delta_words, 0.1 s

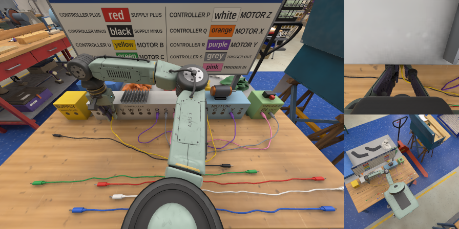R -295 414 387, 0 100 2, 100 0 1, 12. Base. Head 0 46. Camera 477, 0 72 69, 100 0 0

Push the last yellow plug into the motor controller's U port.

R away 12 tipaway 1 close 12 B500500500 E501500
